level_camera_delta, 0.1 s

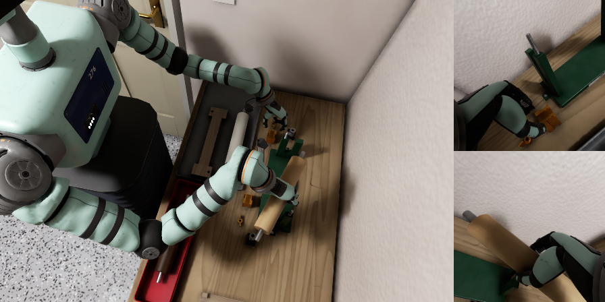R 162 777 257, 11 98 19, 86 0 -51, 36, tips 11 16 104, 16 65 105, 3 64 105. L 188 938 557, -5 98 -21, -97 0 25, 28, tips 12 -11 104, 12 -67 105, 5 -36 62. Base. Camera 1795, 2 90 44, 100 -2 0

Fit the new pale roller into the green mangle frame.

R522504547501483499486t505540483i501471491m501485495 L500500500500500500499t500500500i500500500m500500500 B500500500
